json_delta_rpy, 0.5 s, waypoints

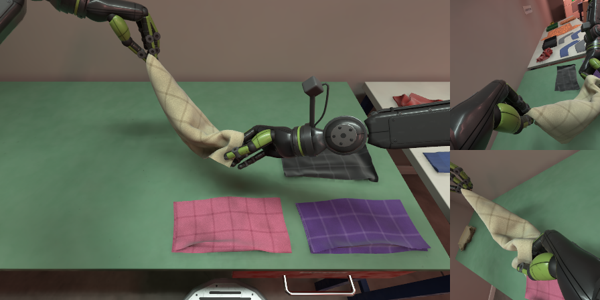R 384 -8 1031, -35 90 -27, 86 19 -47, 0, tips 15 40 125, 21 51 126, 4 49 127, -13 47 122, -28 49 109. L 566 166 1153, -7 -32 -94, -49 84 -25, 0, tips 14 -36 125, 21 -49 125, 4 -49 126, -13 -47 122, -27 -49 110. Base. Head 0 52. Camera 100 0 1403, 62 0 -79, 0 -100 0

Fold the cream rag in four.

{"right": {"position": {"x": -4.7, "y": -28.3, "z": 66.1}, "rotation": {"roll": -6.8, "pitch": 8.3, "yaw": -2.4}, "thumb": {"thumb_x": 1.7, "thumb_y": 21.6, "thumb_z": -8.4}, "index": {"index_x": -1.1, "index_y": -11.5, "index_z": -4.9}, "middle": {"middle_x": 0.9, "middle_y": -7.7, "middle_z": -3.9}, "ring": {"ring_x": 0.0, "ring_y": 0.8, "ring_z": 0.0}, "little": {"little_x": 0.3, "little_y": 0.8, "little_z": 0.0}}, "left": {"position": {"x": 20.1, "y": 17.3, "z": -58.1}, "rotation": {"roll": 4.9, "pitch": -0.2, "yaw": 9.9}, "thumb": {"thumb_x": 2.6, "thumb_y": -20.1, "thumb_z": -7.0}, "index": {"index_x": -1.0, "index_y": 9.9, "index_z": -3.7}, "middle": {"middle_x": 0.4, "middle_y": 5.2, "middle_z": -3.0}, "ring": {"ring_x": 0.0, "ring_y": -0.7, "ring_z": 0.0}, "little": {"little_x": 0.1, "little_y": 0.0, "little_z": 0.0}}, "base": {"forward": 0.1, "left": 0.0, "turn_left": 0.0}, "head": {"pan": -0.1, "tilt": 0.0}}
